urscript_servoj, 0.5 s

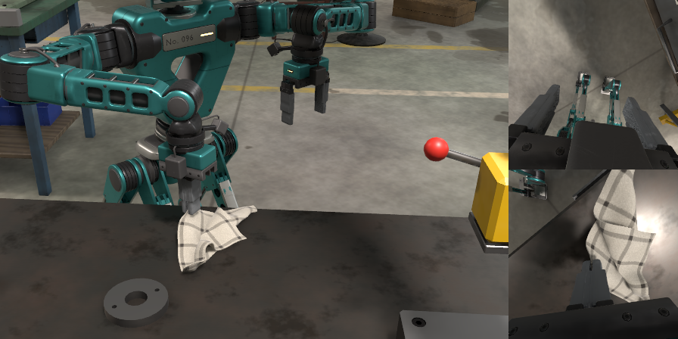R joints 102 54 -103 96 -84 84 -69, 481 -277 52, 3 1 -100, 94 34 3, 2. L joints 97 31 -83 106 99 -99 76, 410 89 121, 0 0 -100, 0 -100 0, 94. Torso joints 127. Camera 1272 -801 619, -67 58 -46, 65 76 0
servoj([1.7721, 0.9348, -1.7965, 1.6775, -1.4721, 1.4712, -1.1961]) # right
rq_move(250) # right
servoj([1.6998, 0.5420, -1.4500, 1.8415, 1.7293, -1.7203, 1.3183]) # left
rq_move(0) # left
set_torso([0.127])

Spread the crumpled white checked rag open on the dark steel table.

servoj([1.9831, 0.8728, -1.7183, 1.6852, -1.3063, 1.6883, -0.7952]) # right
rq_move(255) # right
servoj([1.6977, 0.5430, -1.4514, 1.8435, 1.7269, -1.7180, 1.3186]) # left
set_torso([0.129])
